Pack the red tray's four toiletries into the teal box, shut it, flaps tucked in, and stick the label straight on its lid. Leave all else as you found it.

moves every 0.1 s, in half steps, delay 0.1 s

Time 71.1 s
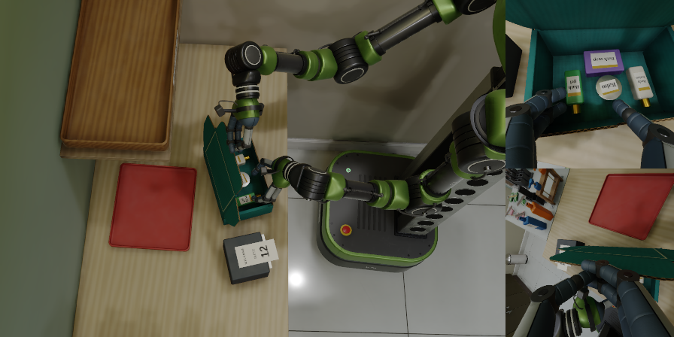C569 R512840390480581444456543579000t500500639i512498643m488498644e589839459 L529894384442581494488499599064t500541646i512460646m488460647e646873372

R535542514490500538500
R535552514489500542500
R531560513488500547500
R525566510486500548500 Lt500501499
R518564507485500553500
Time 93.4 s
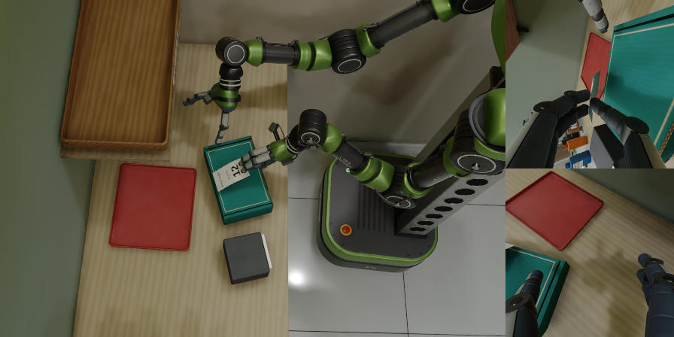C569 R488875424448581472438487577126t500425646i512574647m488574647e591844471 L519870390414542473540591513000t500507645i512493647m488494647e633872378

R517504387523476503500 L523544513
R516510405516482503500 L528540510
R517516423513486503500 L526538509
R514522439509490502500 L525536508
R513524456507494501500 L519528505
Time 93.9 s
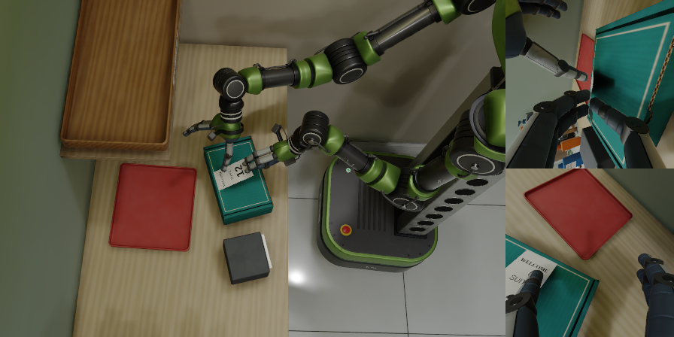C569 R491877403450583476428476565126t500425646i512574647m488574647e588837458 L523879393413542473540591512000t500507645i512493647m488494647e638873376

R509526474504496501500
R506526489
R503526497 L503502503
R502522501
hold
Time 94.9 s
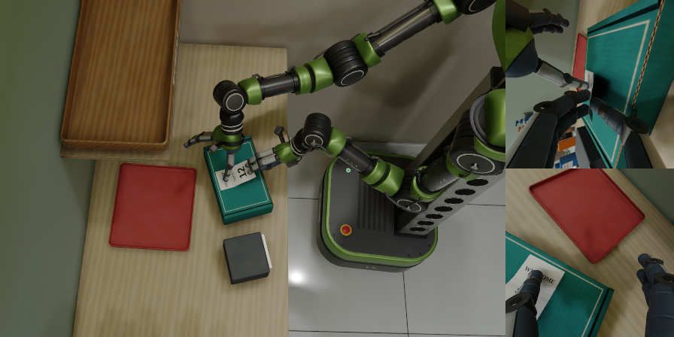C569 R492883399451584475426475563126t500424645i512574647m488574647e587835455 L525882393413542473540591513000t500508646i512493647m488494647e641873375

R504510501 L502494501t500499500i500501500m500501500
L506494502t500502500i500498500m500499500
L507494504t500503500i500497500m500497500
Lt500504500i500495500m500495500
L507496504t500507499i500492500m500491500
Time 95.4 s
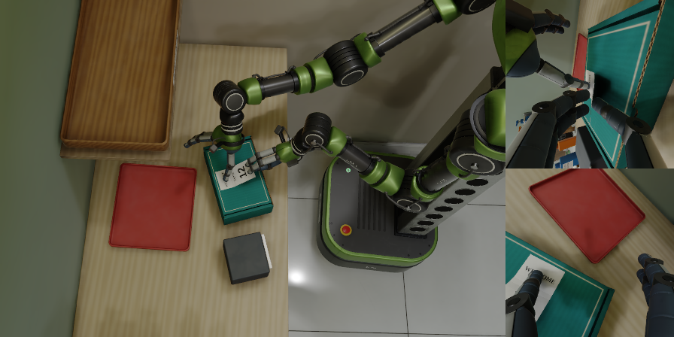C569 R492883399451584475426476563126t500425645i512574647m488574647e587835455 L525882393413542473540591513003t500512647i512491647m488492647e641873375

Rt500501501 Lt500506499
Lt500505498
hold
L507498504t500499498
L509498502
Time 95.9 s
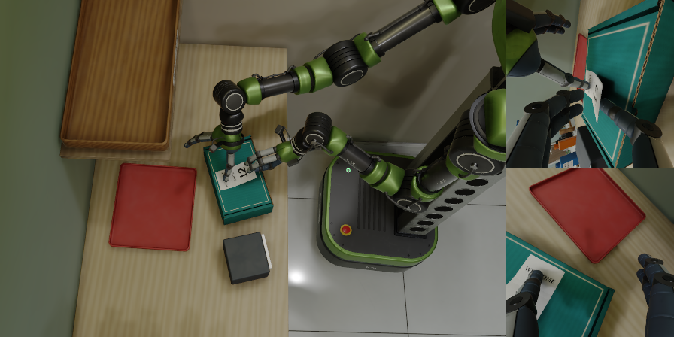C569 R492883399452584475426476563126t500425646i512574647m488574647e587835455 L525882393413542473540591512020t500521646i512484647m488484647e641873375

Lt500496499
L509496502t500496499
Lt500495499
hold
L507498504t500496499
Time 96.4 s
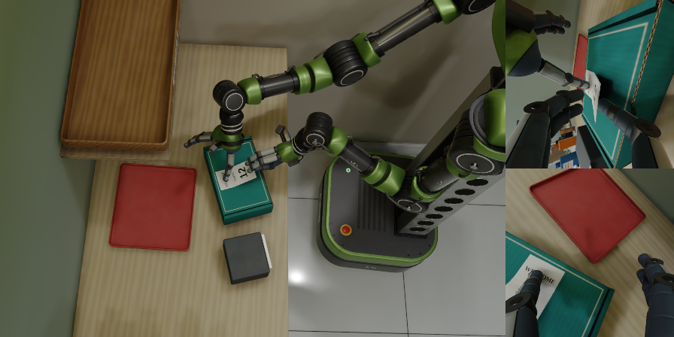C569 R492883399452584475426476563126t500425646i512574647m488574647e587835455 L525881393413542473540591512018t500519645i512484647m488484647e641873375

Rt500502500 L507498504
L509498502t500497499
Lt500497499
hold
L507498504
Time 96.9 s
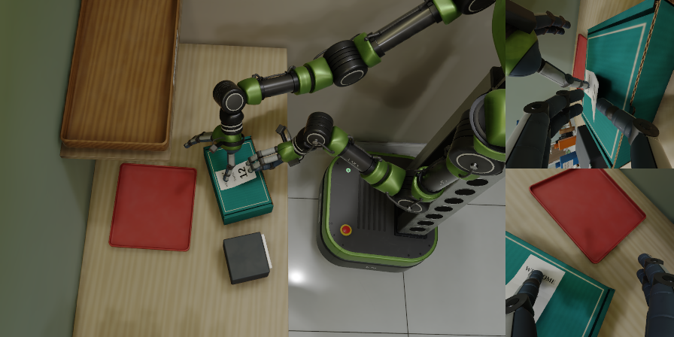C569 R492883399452584475426476563126t500425645i512574647m488574647e587835455 L526881393413542473540591512016t500517645i512484647m488484647e642873375

Rt500502501
R502508501 L507498504
Rt500502502
hold
hold
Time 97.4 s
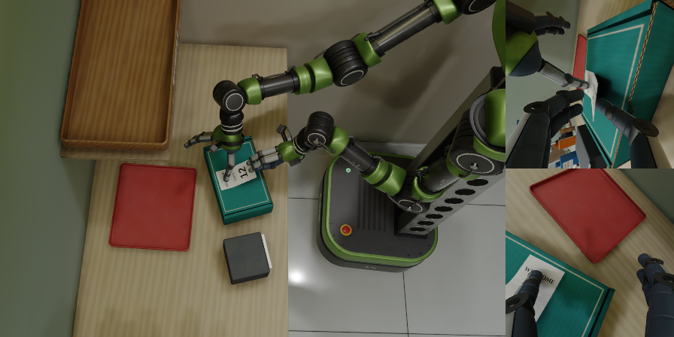C569 R492883399452584475426476563126t500424645i512574647m488574647e587835455 L526881394413542473540591512016t500516645i512484647m488484647e642873375

L507498501
Rt500503501 Lt500501501
Lt500502501
L503498500
Rt500503501
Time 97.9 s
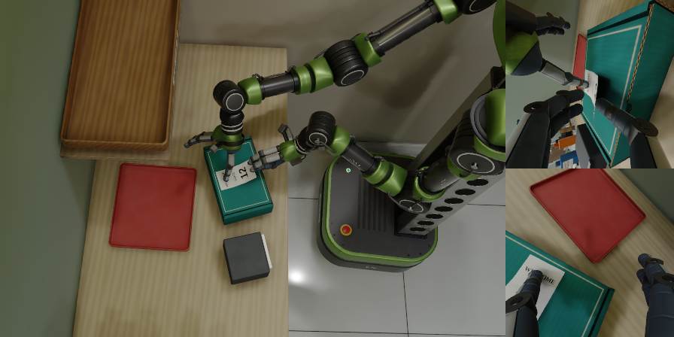C569 R492883399452584475426476563126t500424645i512574647m488574647e587834455 L527881394413542473540591513016t500516645i512484647m488484647e642873375

hold
L504500501
hold
hold
Rt500504501
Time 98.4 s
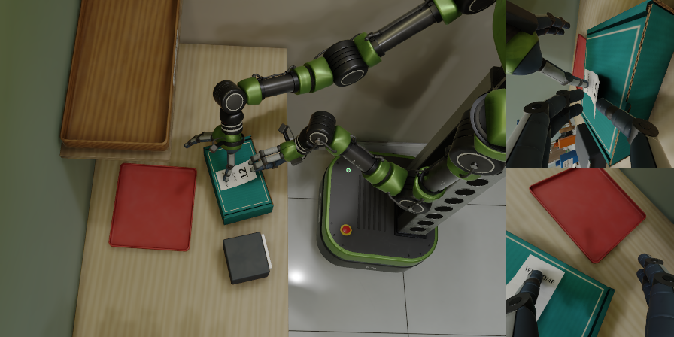C569 R492883399452584475426476563126t500424645i512574647m488574647e587834455 L528881394413542473540591513016t500517645i512484647m488484647e643873375

hold
hold
Rt500504502
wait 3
L500500500
Rt500504502
hold
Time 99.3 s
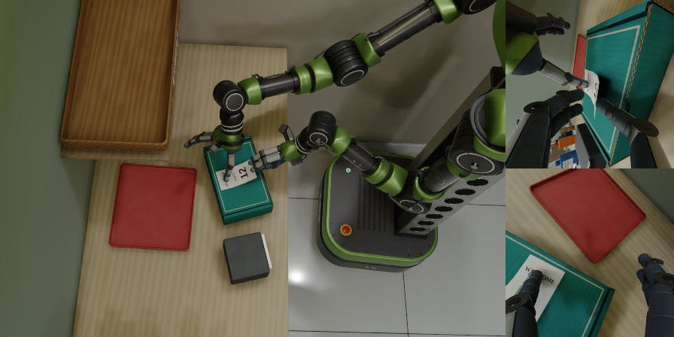C569 R492883399452584475426476563126t500425645i512574647m488574647e587834455 L528881394413542473540591513016t500517645i512484647m488484647e643873375

hold
L510498503
L525498508
L548496511
R502508501 L564500514
R502500501 L568516512
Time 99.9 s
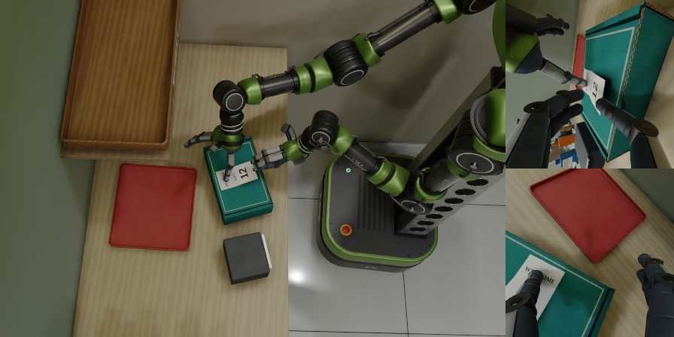C569 R492883399452584475426476563126t500424645i512574647m488574647e587834455 L530881395413542473540591513016t500517645i512484647m488484647e645873374

R502494501t500505502 L559538510
R494494501 L536564506
R488496498 L516580503
R488500498t500502501 L498576499
R493506499t500500499 L488560495
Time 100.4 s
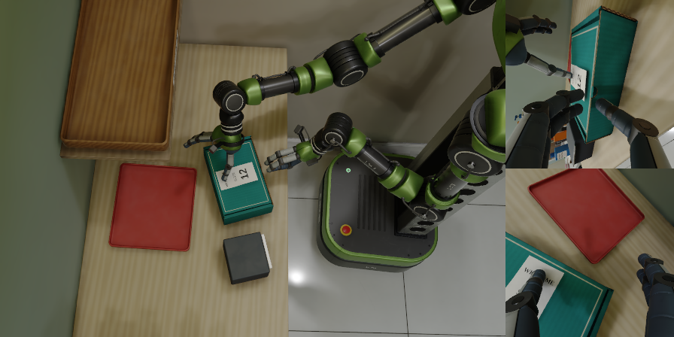C569 R492883398451584476426475563126t500428647i512574647m488574647e587834454 L540889396413542473540591513016t500517645i512484647m488484647e654873369

Rt500499500 L488536495
R502506501t500499500
R510506503 L497506500
R516506506t500500499
R525506508t500499499
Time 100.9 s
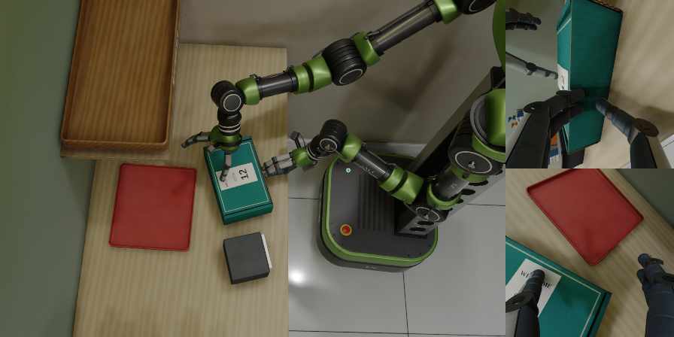C569 R491883398451584476426475563126t500427647i512574647m488574647e586832454 L538897396413542473540591512016t500517645i512484647m488484647e654873369

R528506510
R529506509t500497499
R528506510
R529506509t500497499
R529506509
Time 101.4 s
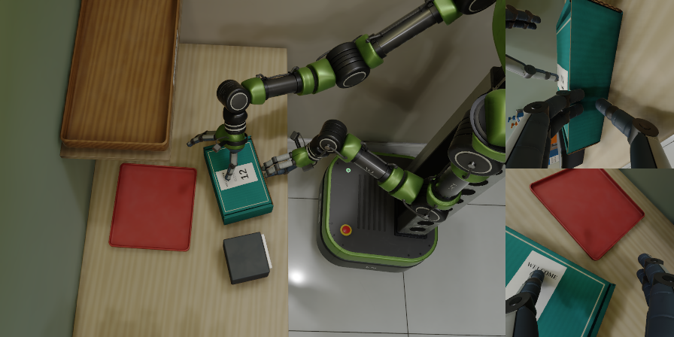C569 R495883400450584476427475563126t500426646i512574647m488574647e590838456 L538897396413542473540591513016t500517645i512484647m488484647e654873369

R529506509t500498499
R529506509 Lm500499500
R531506510
R531504510
R528504510
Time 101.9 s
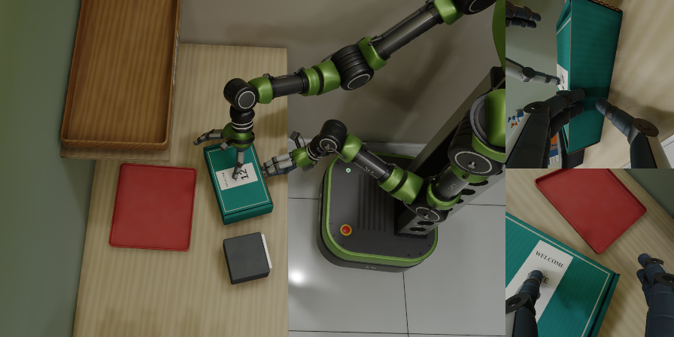C569 R500883401451584476427475563126t500424645i512574647m488574647e594843457 L538897396413542473540591513016t500517645i512484647m488484647e654873369

R528504510
R528504510
R529504509
R529504509t500501500
R529504509
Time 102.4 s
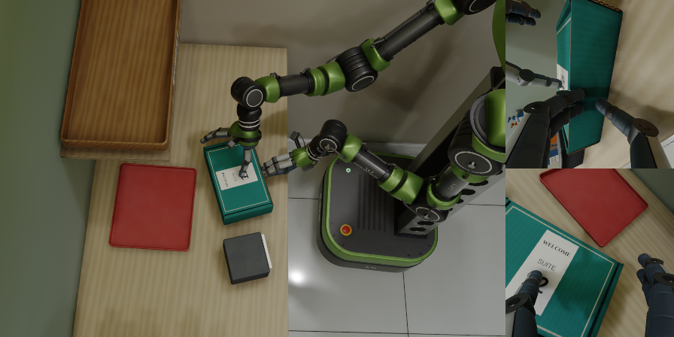C569 R504883403450584476427475563126t500424645i512574647m488574647e598848458 L538897396413542473540591513016t500517645i512484646m488484647e654873369

R529504509
R528504510
R526504509
R526504509t500499501
R521504507
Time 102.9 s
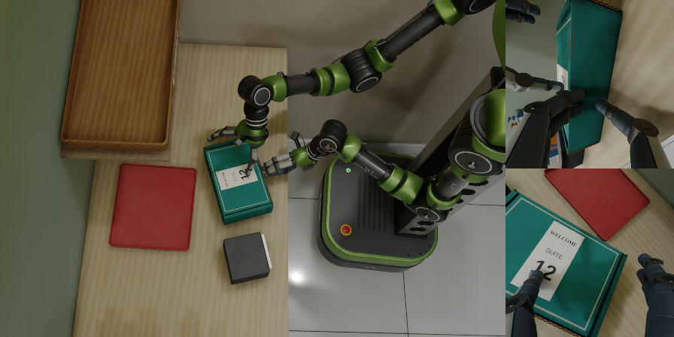C569 R509883404450583476427475563126t500425645i512574647m488574647e602852460 L538897396413542473540591513016t500517645i512484646m488484647e654873369

Rt500499500
hold
hold
hold
L516492503t500509500i500490501m500490500
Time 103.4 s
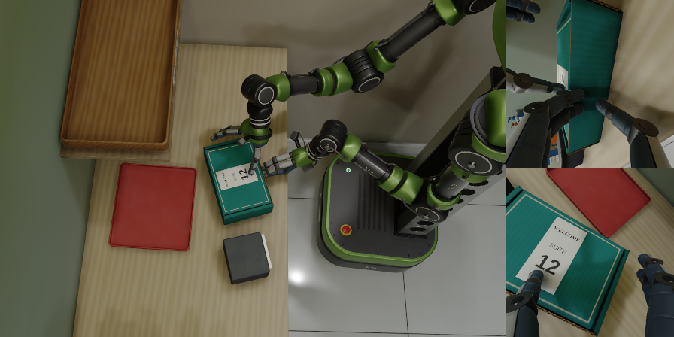C569 R511883405450584476427475563126t500425646i512574647m488574647e604853460 L538897396413542473540591513016t500517645i512484646m488484647e654873369

R505500504 L530480501t500515500i500481500m500481499
R505488504 L539456491i500482500m500484500
R505474507502500501500 L538434472i500492499m500492500
R502458523497504500500 L534416458i500499500m500499501
R500448544490510500500 L529410452i500502500m500501500
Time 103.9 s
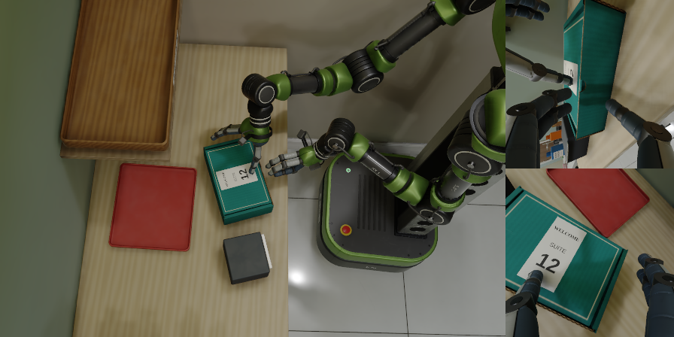C569 R511882405450584477427474563126t500425646i512574647m488574647e604853460 L543890394413542473540591513046t500531646i512468647m488468646e657873367

R498450571484516497500 L527416455
R498454594478522498500 L522430464m500501500
R498458607475524495500 L516454477
R498460610474526497500
R497466598477524497500 L504490495
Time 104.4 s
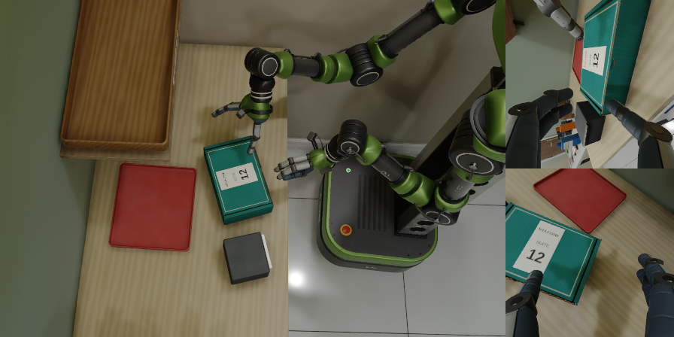C569 R511873420449582473435484574126t500425646i512574647m488574647e605856467 L548876386413542473540591513046t500532646i512469647m488469647e661872366

R498472581481520498500
R500480554488514498500
R501488530
hold
hold
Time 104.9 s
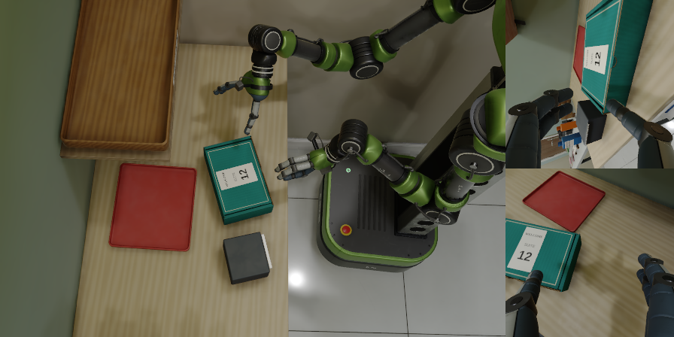C569 R510868433447579470443493582126t500425646i512574647m488574647e607858475 L548876386413542473540591513046t500532646i512469647m488469647e661872366

hold
hold
hold
hold
hold
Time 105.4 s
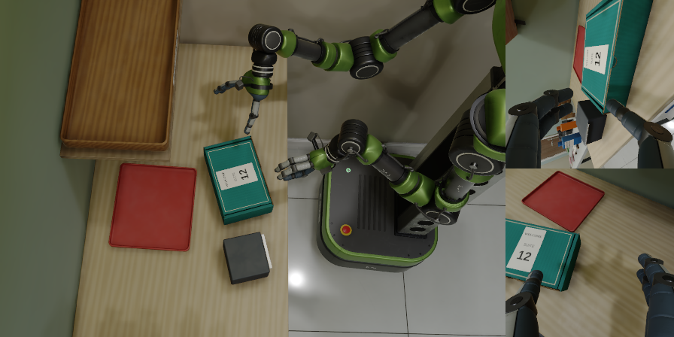C569 R510868433447579470443493582126t500425646i512574647m488574647e608858475 L548876386413542473540591513046t500532646i512469647m488469647e661872366

hold
hold
hold
hold
hold
